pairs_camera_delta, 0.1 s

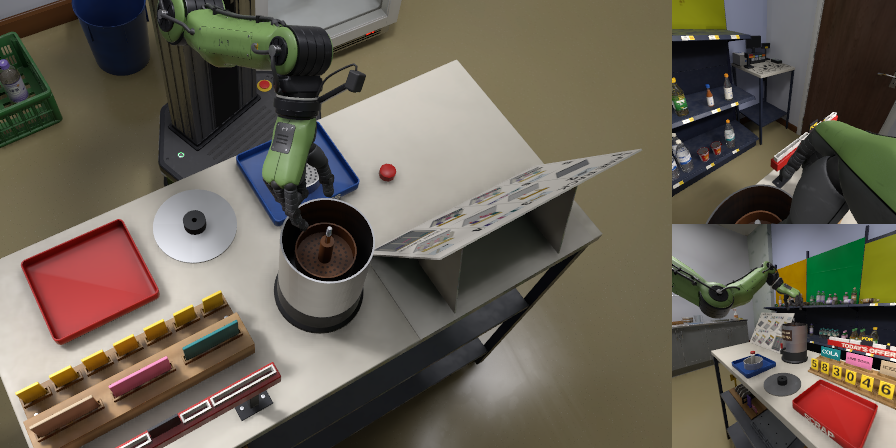R -31 -26 1028, 31 65 69, -54 72 -44, 34, tips 14 13 124, 15 80 126, 6 44 74, -10 40 66. Base. Camera 2058, 9 -47 -88

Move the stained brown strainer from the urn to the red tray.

position x=+20 y=+14 z=+14 rotation rx=-0.1 ry=-1.8 rz=-3.6 grip=+1 thumb thumb_x=+0 thumb_y=+0 thumb_z=+0 index index_x=+0 index_y=+0 index_z=+0 middle middle_x=+0 middle_y=+0 middle_z=+0 ring ring_x=+0 ring_y=+0 ring_z=+0 | base forward=+0 left=+0 turn_left=+0.0
